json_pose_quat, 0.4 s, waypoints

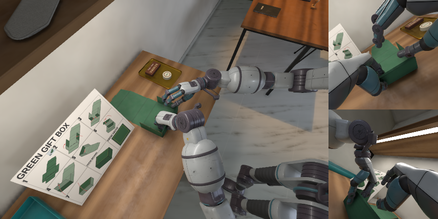R 611 -108 123, 50 65 -57, 35 45 82, 50, tips 21 23 153, 30 93 155, 6 93 154. L 588 -18 39, 0 0 -100, -100 0 0, 2, tips 22 -48 151, 30 -71 154, 6 -71 153. Base. Camera 415 285 830, 26 -43 -87, -89 -46 -3
{"right": {"position": [0.611, -0.108, 0.123], "rotation": [0.147, 0.288, 0.838, 0.439], "gripper": 0.050, "thumb": [0.021, 0.023, 0.153], "index": [0.030, 0.093, 0.155], "middle": [0.006, 0.093, 0.154]}, "left": {"position": [0.588, -0.018, 0.039], "rotation": [0.000, -0.707, 0.707, -0.002], "gripper": 0.002, "thumb": [0.022, -0.048, 0.151], "index": [0.030, -0.071, 0.154], "middle": [0.006, -0.071, 0.153]}, "base": [0.000, 0.000, 0.000]}

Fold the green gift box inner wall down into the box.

{"right": {"position": [0.609, -0.108, 0.121], "rotation": [0.147, 0.289, 0.838, 0.438], "thumb": [0.021, 0.023, 0.154], "index": [0.030, 0.094, 0.155]}, "left": {"position": [0.586, -0.018, 0.038], "rotation": [0.000, -0.707, 0.707, -0.001], "gripper": 0.000, "thumb": [0.022, -0.057, 0.148], "index": [0.029, -0.061, 0.151], "middle": [0.006, -0.064, 0.150]}}
